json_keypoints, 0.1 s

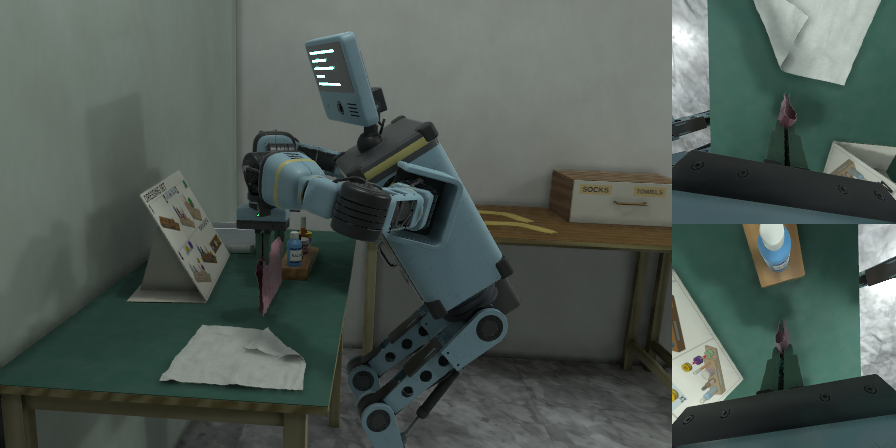R 385 81 927, 0 -1 -100, -98 21 0, 3. L 427 291 927, -1 0 -100, 98 -20 -1, 2. Base. Camera 430 1631 1316, -12 -97 -22, -99 12 3
{"right": {"points": [384.7, 82.1, 1047.1, 396.0, 79.0, 927.1, 373.6, 83.9, 927.0]}, "left": {"points": [427.8, 290.4, 1047.3, 437.6, 288.5, 927.2, 415.6, 293.1, 927.4]}, "base": [0.0, 0.0, 0.000]}

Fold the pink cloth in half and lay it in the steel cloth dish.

{"right": {"points": [392.1, 67.5, 1091.0, 404.4, 64.9, 971.0, 379.2, 69.6, 971.0]}, "left": {"points": [429.0, 276.2, 1091.4, 438.8, 274.5, 971.2, 416.7, 278.6, 971.5]}}
